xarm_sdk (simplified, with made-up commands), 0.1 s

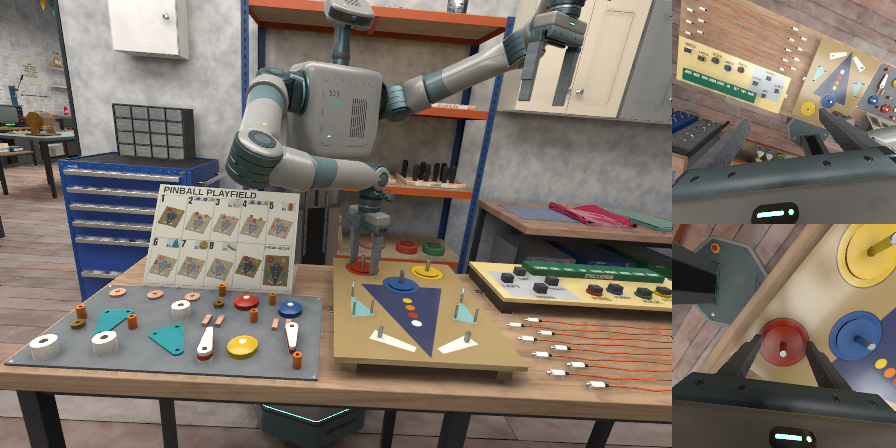R 401 -68 51, 0 0 -100, 100 8 0, 82. L 632 231 533, 0 0 -100, 0 -100 0, 128. Base. Camera 1130 -598 452, -82 48 -30, 48 87 7
right.set_servo_cartesian([400.8, -67.6, 51.4, -180.0, 0.0, 94.7])
right.set_gripper_position(545)
left.set_servo_cartesian([631.5, 231.0, 532.6, -180.0, 0.1, 0.0])
left.set_gripper_position(850)
base.move(0.0, 0.0, 0.0)

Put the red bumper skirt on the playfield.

right.set_servo_cartesian([399.4, -68.8, 71.1, -179.9, 0.0, 94.7])
left.set_servo_cartesian([631.6, 231.1, 532.7, -180.0, 0.2, 0.0])
base.move(-0.2, -0.1, 0.0)
